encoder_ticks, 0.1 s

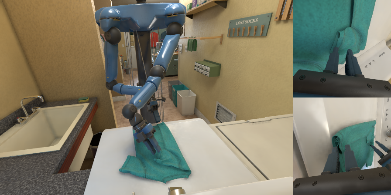R joints -61 -19 109 -45 -60 156, 363 21 973, 77 15 -62, 61 8 79, 17. L joints -38 44 32 -41 -76 25, 628 -40 984, 43 47 -77, 26 76 60, 20. Torso joints 843. Base. Camera 1113 -103 1478, -91 7 -40, 11 99 -7
1348,1828,3283,1537,1370,3824,17,1610,2549,2407,1587,1181,2331,20,843,0,0,2048

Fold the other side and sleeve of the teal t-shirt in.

1361,1786,3334,1562,1395,3777,23,1595,2543,2445,1592,1148,2322,24,844,0,0,2048
